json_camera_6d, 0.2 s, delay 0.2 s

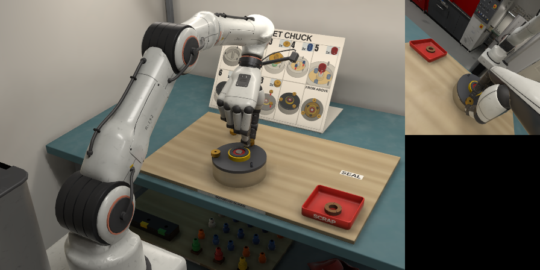R 130 9 1382, 7 88 48, -41 46 -79, 8, tips 21 47 176, 22 88 177, 10 64 88, -15 61 79, -31 60 72. Base. Camera 776, -6 -87 -49
{"arm": {"position": [0.130, 0.009, 1.382], "rotation": [0.908, 0.144, -0.393, -0.413, 0.460, -0.786], "gripper": 0.008, "thumb": [0.021, 0.047, 0.176], "index": [0.022, 0.088, 0.177], "middle": [0.010, 0.064, 0.088], "ring": [-0.015, 0.061, 0.079], "little": [-0.031, 0.060, 0.072]}, "base": [0.000, 0.000, 0.000]}

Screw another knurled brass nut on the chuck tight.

{"arm": {"position": [0.131, 0.009, 1.383], "rotation": [0.527, 0.386, -0.757, -0.848, 0.298, -0.439], "gripper": 0.000, "thumb": [0.023, 0.054, 0.174], "index": [0.023, 0.081, 0.176], "middle": [0.010, 0.063, 0.089], "ring": [-0.015, 0.062, 0.079], "little": [-0.031, 0.060, 0.073]}, "base": [0.000, 0.000, 0.000]}
